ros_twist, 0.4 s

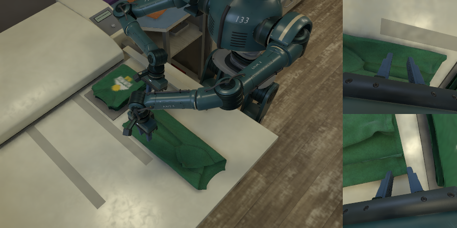R 395 -152 960, 25 -2 -97, -1 -100 2, 32. L 548 -21 978, -1 0 -100, 1 -100 0, 32. Base. Camera 928 571 2040, -39 -45 -80, -71 71 -5

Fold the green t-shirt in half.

right_twist: {linear: {x: 0.001, y: 0.073, z: 0.000}, angular: {x: 0.00, y: 0.00, z: 0.00}}
right_gripper: {position: 0.032}
left_twist: {linear: {x: 0.000, y: 0.000, z: 0.000}, angular: {x: 0.00, y: 0.00, z: 0.00}}
left_gripper: {position: 0.032}
cmd_vel: {linear: {x: 0.000, y: -0.072}, angular: {z: -0.001}}
